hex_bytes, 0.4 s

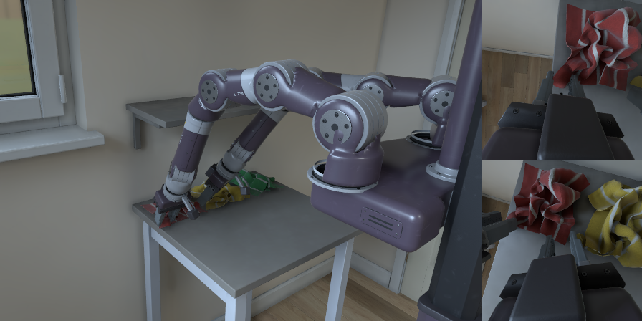R -89 575 1178, -51 84 21, 38 0 93, 32. L -201 601 1084, -30 87 40, 80 0 60, 33. Base. Camera 1407, 2 35 94, 100 -5 0

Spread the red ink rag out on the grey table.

7E87F38DF8B083A700A8D800800800800800800A68800800800
